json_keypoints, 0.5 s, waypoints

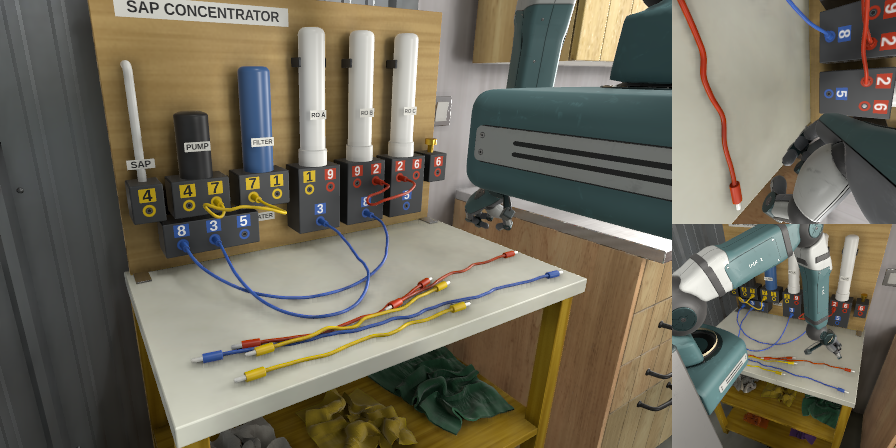R 505 -318 75, 1 -64 -77, 96 21 -16, 8, tips 18 30 107, 18 64 108, 7 44 74. Camera -136 478 404, 82 -48 -32, -51 -86 1
{"arm": {"points": [504.0, -240.5, 167.0, 491.8, -320.6, 77.4, 519.1, -314.5, 72.7], "thumb": [17.8, 30.4, 106.7], "index": [17.6, 63.7, 107.6], "middle": [6.5, 43.8, 74.1]}}

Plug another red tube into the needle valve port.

{"arm": {"points": [494.4, -304.8, 144.8, 477.4, -371.0, 45.3, 505.5, -372.3, 45.3], "thumb": [17.9, 30.2, 106.7], "index": [17.9, 64.0, 107.9], "middle": [6.5, 43.9, 73.4]}}
